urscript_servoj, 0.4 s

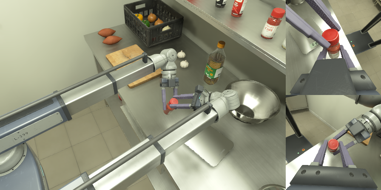R joints -7 192 214 57 -114 66, 734 96 199, -49 71 -50, 77 62 13, 38. L joints 7 181 169 36 -110 -105, 731 118 138, -28 -59 -76, -95 30 11, 42. Torso joints 731. Camera 348 -361 907, 30 59 -75, 88 -47 -2
servoj([-0.1201, 0.192, 0.214, 0.9869, -1.9834, 1.1576]) # right
rq_move(134) # right
servoj([0.1169, 0.181, 0.169, 0.6279, -1.9192, -1.8364]) # left
rq_move(121) # left
set_torso([0.731])

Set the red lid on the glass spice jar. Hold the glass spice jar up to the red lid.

servoj([-0.1256, 0.190, 0.212, 0.9677, -1.9642, 1.1550]) # right
rq_move(164) # right
servoj([0.1178, 0.183, 0.170, 0.6463, -1.9333, -1.8265]) # left
rq_move(140) # left
